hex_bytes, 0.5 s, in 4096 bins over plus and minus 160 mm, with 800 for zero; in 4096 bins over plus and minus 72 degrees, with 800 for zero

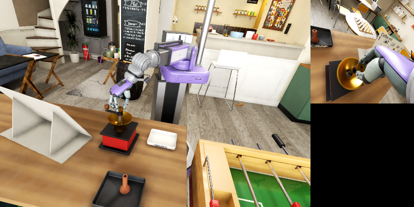R -124 405 664, 2 100 0, -83 1 -56, 21, tips 15 29 122, 24 65 123, 6 66 123, -8 29 69, -17 30 59. Base. Camera 612, 5 48 87, 100 -10 0

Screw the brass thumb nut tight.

7FF8017FC7F5804E31EE37F27E78068008008008008008008028047D57FD80C7EF800800800
